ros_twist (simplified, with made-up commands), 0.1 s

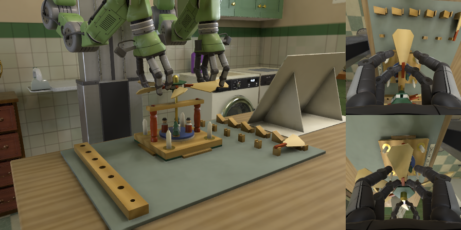R 444 -59 190, 0 26 -97, -100 0 0, 47, tips 18 -31 146, 18 32 147, -18 14 147, -18 -15 147. L 444 128 185, 1 8 -100, 100 2 1, 40, tips 18 29 146, 18 -28 147, -18 -9 145, -18 9 145. Base. Camera 1112 -437 309, -82 52 -25, 54 84 -1

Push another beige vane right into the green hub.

right_twist: {linear: {x: 0.000, y: 0.000, z: 0.000}, angular: {x: 0.00, y: 0.00, z: 0.00}}
right_gripper: {position: 0.047}
right_thumb: {thumb_x: 0.000, thumb_y: 0.000, thumb_z: 0.000}
right_index: {index_x: 0.000, index_y: 0.000, index_z: 0.000}
right_middle: {middle_x: 0.000, middle_y: 0.000, middle_z: 0.000}
right_ring: {ring_x: 0.000, ring_y: 0.000, ring_z: 0.000}
left_twist: {linear: {x: 0.001, y: -0.150, z: 0.043}, angular: {x: 0.00, y: 0.00, z: 0.00}}
left_gripper: {position: 0.040}
left_thumb: {thumb_x: 0.000, thumb_y: 0.000, thumb_z: 0.000}
left_index: {index_x: 0.000, index_y: 0.000, index_z: 0.000}
left_middle: {middle_x: 0.000, middle_y: 0.000, middle_z: 0.000}
left_ring: {ring_x: 0.000, ring_y: 0.000, ring_z: 0.000}
cmd_vel: {linear: {x: 0.000, y: 0.000}, angular: {z: 0.00}}
